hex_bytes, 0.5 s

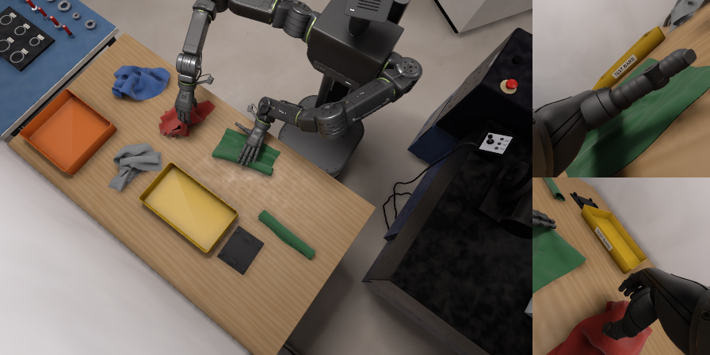R -291 1164 604, 0 100 0, -32 0 -95, 56, tips 13 5 104, 18 73 105, 3 74 105, -10 74 102, -22 72 92. L -70 1281 496, -15 94 -29, 44 33 83, 81, tips 103 -3 28, 22 -121 81, 4 -129 85, -15 -122 82, -34 -104 71. Base. Camera 2095, 0 96 28, 100 0 0

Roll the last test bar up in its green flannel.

7FA7FD8048008008004E380080080080080080080080080080080080080080080080982D8B68707EE7D7000800800800800800800800800800800800800800800800800800800
